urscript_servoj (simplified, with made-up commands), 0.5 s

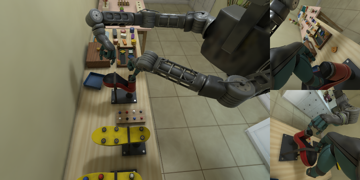R joints 79 49 -59 54 114 -98 -114, 629 -377 270, 35 17 -92, -42 91 0, 39, tips 15 9 124, 16 84 125, 6 43 74, -10 40 67. L joints 89 -8 -88 56 112 -55 -72, 542 -249 228, 34 -20 -92, 51 86 0, 39, tips 15 -10 125, 16 -83 126, 6 -43 75, -10 -40 66. Torso joints 379. Base. Camera 863 200 804, -38 -47 -80, -82 56 6
right: servoj([1.3779, 0.8510, -1.0288, 0.9427, 1.9813, -1.7083, -1.9817])
right: rq_move(150)
right: set_thumb([0.015, 0.009, 0.124])
right: set_index([0.016, 0.084, 0.125])
right: set_middle([0.006, 0.043, 0.074])
right: set_ring([-0.010, 0.040, 0.067])
left: servoj([1.5526, -0.1347, -1.5363, 0.9749, 1.9584, -0.9556, -1.2588])
left: rq_move(153)
left: set_thumb([0.015, -0.010, 0.125])
left: set_index([0.016, -0.083, 0.126])
left: set_middle([0.006, -0.043, 0.075])
left: set_ring([-0.010, -0.040, 0.066])
set_torso([0.379])
set_base([0.000, 0.000, 0.0000])

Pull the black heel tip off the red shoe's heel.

right: rq_move(151)
right: set_middle([0.006, 0.043, 0.075])
left: servoj([1.5053, -0.1293, -1.5484, 0.9741, 1.9307, -0.9257, -1.2717])
left: rq_move(164)
left: set_thumb([0.015, -0.012, 0.124])
left: set_index([0.016, -0.081, 0.125])
left: set_ring([-0.010, -0.040, 0.067])
set_base([0.000, 0.000, -0.0001])
